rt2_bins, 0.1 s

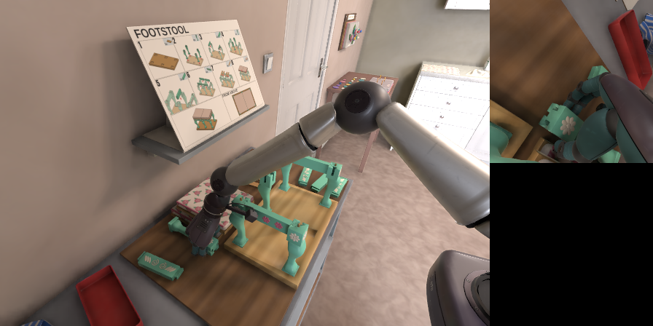R 661 -87 48, 20 -36 -91, 21 92 -32, 42, tips 13 11 124, 23 69 125, 7 68 125, -10 40 66, -21 39 60. Base. Camera 389 325 659, 30 -78 -55, -93 -36 1

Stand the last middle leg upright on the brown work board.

0 128 128 128 128 128 128 190 128 124 128 128 126 128 128 126 128 128 128 128 128 128 128 128 128 128
